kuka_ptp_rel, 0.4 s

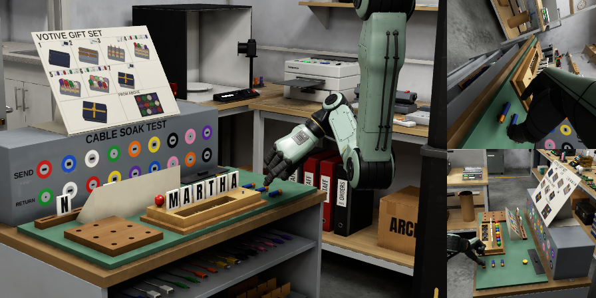R joints 53 -2 113 52 -109 -126, 423 -179 70, 55 -8 -83, 17 99 1, 40, tips 20 15 149, 19 97 150, 8 52 90, -13 49 80. Torso joints 727. Base. Camera -462 1568 627, 51 -83 -24, -85 -52 1

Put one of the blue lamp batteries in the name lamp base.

PTP_REL {A1 0.06, A2 -0.23, A3 -1.27, A4 -0.37, A5 0.88, A6 -1.27}
GRIP(40.9)
